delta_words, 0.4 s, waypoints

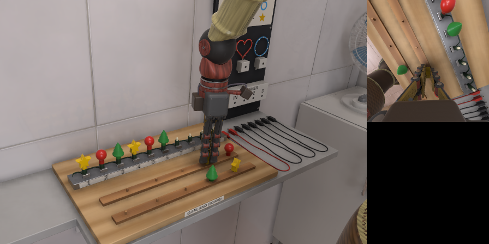R 83 464 757, 0 100 -1, -20 1 98, 11. Camera 518, 2 45 89, 100 -5 0

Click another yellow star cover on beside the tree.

R left 7 up 31 away 5 ccw 5 close 11
